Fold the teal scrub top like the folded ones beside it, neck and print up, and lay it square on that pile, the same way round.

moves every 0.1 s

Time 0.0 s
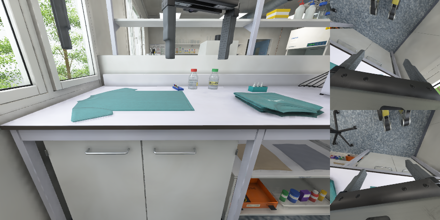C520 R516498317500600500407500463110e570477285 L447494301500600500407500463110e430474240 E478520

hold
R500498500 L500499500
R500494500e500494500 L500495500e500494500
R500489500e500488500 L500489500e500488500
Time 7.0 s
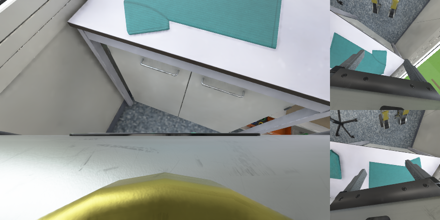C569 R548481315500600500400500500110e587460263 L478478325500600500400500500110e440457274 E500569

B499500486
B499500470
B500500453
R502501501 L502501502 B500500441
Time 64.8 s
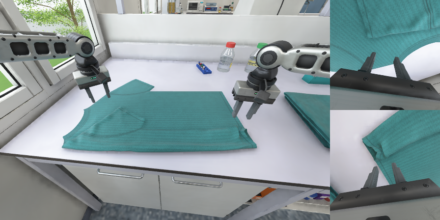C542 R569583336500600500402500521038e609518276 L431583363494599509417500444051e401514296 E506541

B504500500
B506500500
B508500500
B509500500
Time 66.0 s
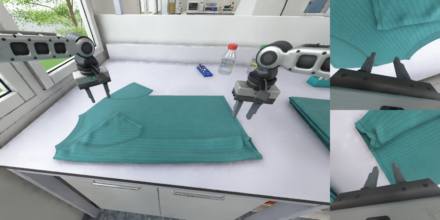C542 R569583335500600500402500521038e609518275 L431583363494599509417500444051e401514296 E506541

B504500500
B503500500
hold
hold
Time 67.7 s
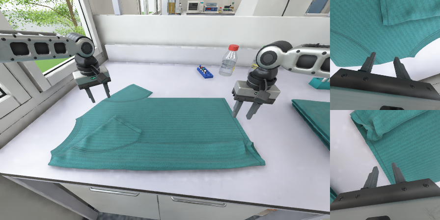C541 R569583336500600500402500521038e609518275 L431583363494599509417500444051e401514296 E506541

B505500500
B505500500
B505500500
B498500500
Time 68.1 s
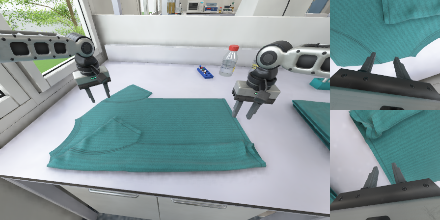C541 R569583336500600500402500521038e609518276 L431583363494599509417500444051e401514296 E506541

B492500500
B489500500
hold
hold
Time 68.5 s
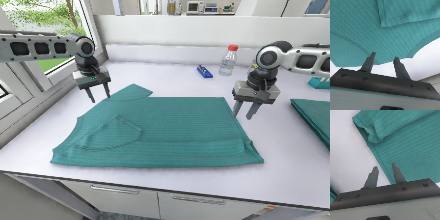C541 R569583336500600500402500521038e609518276 L431582363494599509417500444051e401514296 E506541

hold
hold
hold
hold
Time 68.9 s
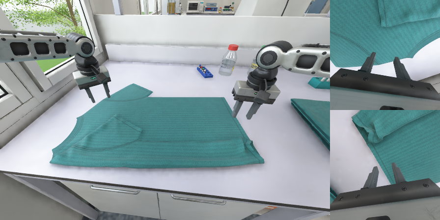C542 R569583335500600500402500521038e609518276 L431583363494599509417500444051e401514296 E506541

hold
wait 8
B499500500
B496500500
B494500500
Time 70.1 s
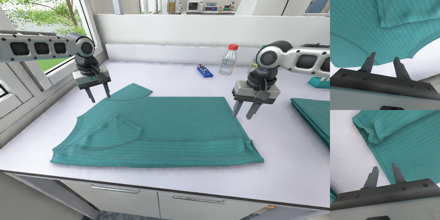C542 R569583335500600500402500521038e609518276 L431583363494599509417500444051e401514296 E506541

B495500500
B501500500
R499503501500499500500 L500503501499501500500
R498506502500498500500 L500507501499503499500
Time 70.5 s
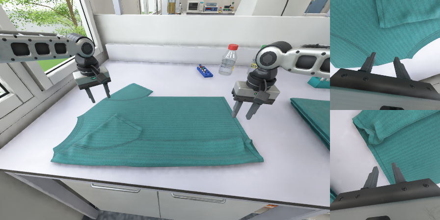C542 R569584335500600500402500520038e609518275 L431583363494600508417500445051e401514295 E506541

R497509501500496500500 L500509499498505499500
R497510500500495500500 L500509498498505499500
R497512501500495500500 L500512500498506499500
R496513502500495500500 L500514500498507499500
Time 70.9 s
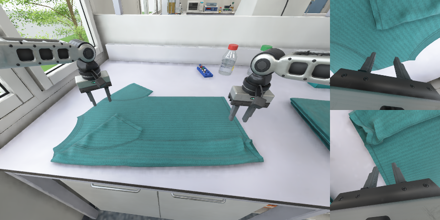C542 R568588336500600500401500513038e608520277 L431588363497600506412500452051e401517297 E506541

R495514502500494500500 L500514499497507499500
R496513502500494500500 L500514499497507498500
R497513502500495500500 L500513500498507498500
R497512501500495500500 L500511500498506499500
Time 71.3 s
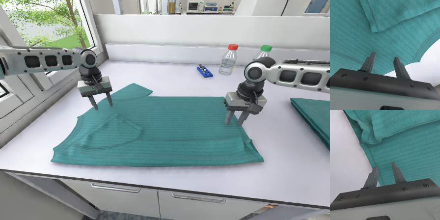C542 R566593337500600500400500506038e607523279 L431593362499600502408500461051e402520298 E506541

R497509501500496500500 L501509500498505499500
R497507501500497500500 L501508499499504499500
R498504501
L499501500500501500500
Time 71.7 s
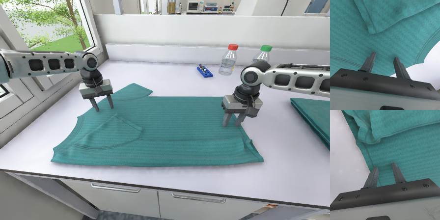C542 R565596337500600500400500501038e606525280 L432596362500600501406500466051e403522299 E506541

hold
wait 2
R500501500 L500501500
R500502500 L500502500
R500502500 L500503500
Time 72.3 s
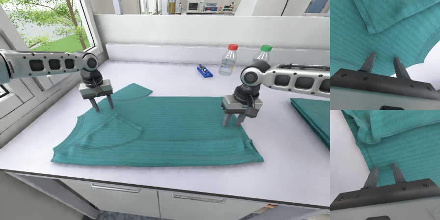C542 R565597337500600500400500501038e606525280 L431597362500600500406500466051e403523299 E506541

R500502500 L500503500
R500502500 L500503500
R500503500 L500503500500500500497
R500503500 L500503500
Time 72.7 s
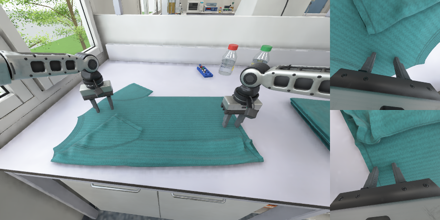C541 R565598337500600500400500501038e605525280 L431598362500600501406500466048e403523299 E506541

L500504500
hold
L500504500
R500502500
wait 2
R500502499
R500502497 L499504499
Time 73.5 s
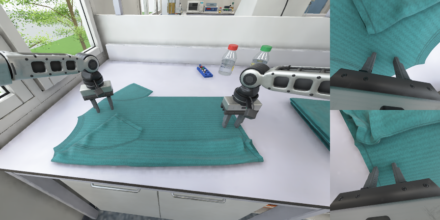C541 R565598337500600501400500501038e606525280 L431598363500600501406500466048e403523299 E506541

R499502495 L499504498499501500500
R498502493499501500500 L498504497
R497502492 L498504496500501500500
R497502490500501500500 L498503496500501500500
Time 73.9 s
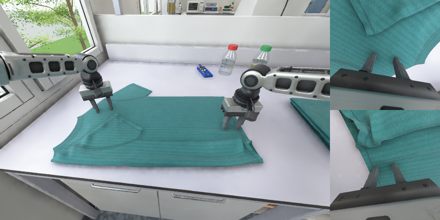C541 R564598335500600500400500502038e607525279 L431598362500600501405500468048e402523298 E506541

R496503489500502500500 L497503496499501500500
R496503489 L497504495499502500500
R496502488499502500500 L497504495
R496503487 L497504495499502500500
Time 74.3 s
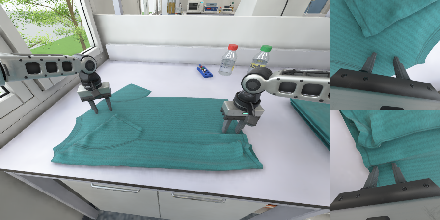C541 R562598330500600501400500505038e608525277 L430598360500600501405500470048e401523297 E506541

R496503487499501500500 L497504495
R496502487499502500500 L497504495500502500500
R496502487 L497504495500502500500
R496502487499502500500 L496504495499502500500
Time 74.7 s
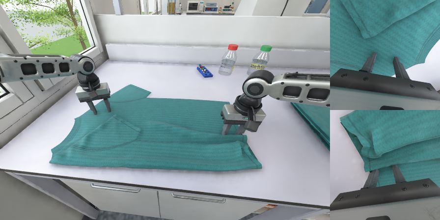C541 R561598325500600501400500507038e610525276 L429598359500600501404501473048e399523296 E506541

R496502488 L496504495
R497502489500502500500 L497503495499501500500
R497502490 L497504495
R497503490499501500500 L498504496499502500500
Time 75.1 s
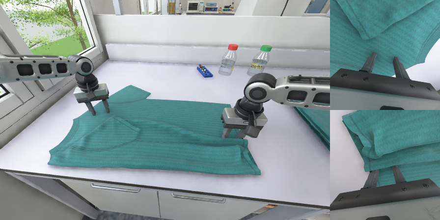C541 R559598321500600501400500509038e611525274 L429598357500600501403500474048e398523295 E506541

R497502492 L498503496
R498502493499501500500 L498503496
R499503494
hold
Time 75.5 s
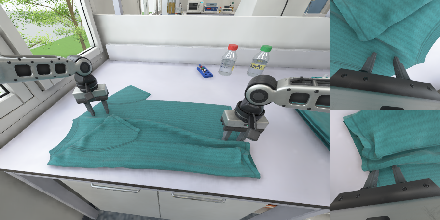C541 R559598319500600501401500510038e612525273 L428598356500600500403500475048e397523294 E506541

hold
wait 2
R500497499499500500503 L499498499500501500503
R500492499499500500506 L499493498500501500505
R499488500 L500488498500501500500
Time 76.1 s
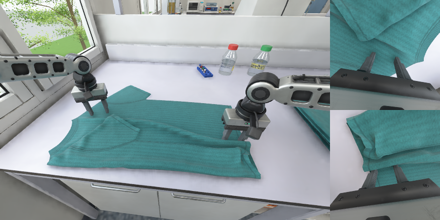C542 R559596318500600500401500510044e612524273 L428597356500600500403500476053e396522294 E506541

R499486500500500500504 L502485497500502500503
R500486500 L503486496
R500487500500500500504 L502487495500502500500
R499489499 L503488494
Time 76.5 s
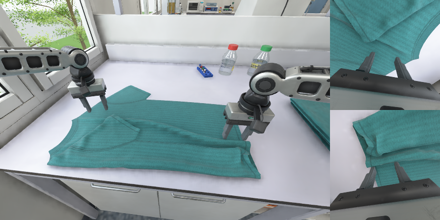C542 R558590318500600500401500510052e613522272 L429590354500600500402500479056e395520292 E506541

R499490499500500499505 L504490493499502501506
R499494499 L505493491499503501500
R498497498499500500506 L507496489500504500505
R496499494 L512498482500504500500
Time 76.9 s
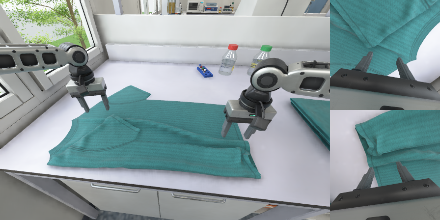C542 R558588317500600499401500511063e612521272 L432587349499600500401500484067e394519290 E506541

R493500491500500500506 L519498475500505500505e494493492
R492501486 L525498467500506500500
R490500483500500500506 L529499461500506500506
R488500482e501497499 L531499458499506499500
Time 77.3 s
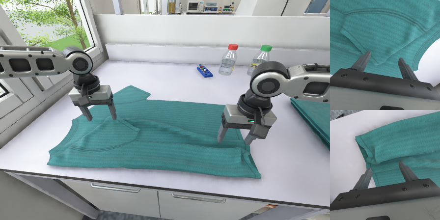C542 R554587311500600500401500510075e613521272 L443586335499600501400499492078e391516287 E506541

R488500481500500500506e499495500 L533499457499506499505
R489500481 L531499458499506500500
R489500483500500500506 L528500461500506500504
R491500487 L523500468500506500500
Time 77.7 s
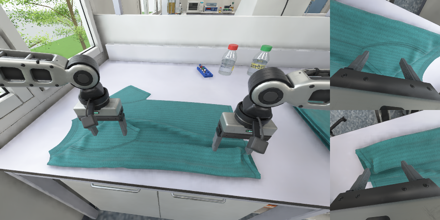C541 R549587303501600500401501511087e612519272 L455586317499600501400499501087e391515287 E506541

R493500490 L518500474499506500500
R495502493 L513502481499505500500
R496504495500500501504 L509504486499503499504
R497507497 L506508490500502499500e504499503
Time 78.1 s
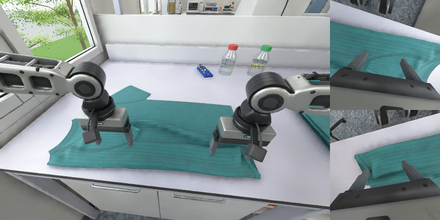C542 R547589301500600500401500511091e612520272 L460587309500600500400500507091e393514289 E506541

R498509498 L505511491500502500500
R499511498 L504513493500502500500
R499512498 L503514494
R499511498 L502514496500501500500
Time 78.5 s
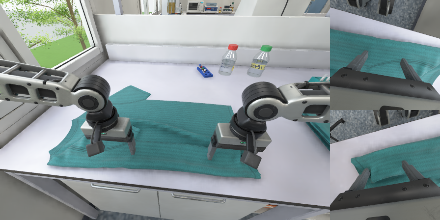C542 R546593300500600500401500511091e612522273 L462593306500600500400500510091e395516291 E506541

R499510499500500500503 L501513498500501500503
R500507500 L500509499
hold
R500500500
hold
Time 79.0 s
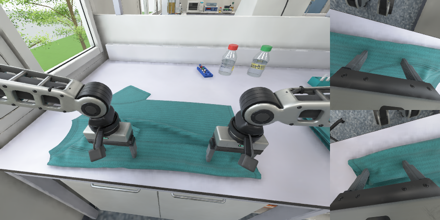C542 R546596300500600500401500511094e611523274 L462596306500600500401500510094e396517292 E506541

L500500500500501500500
hold
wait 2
R500501500
R500502500 L500501500
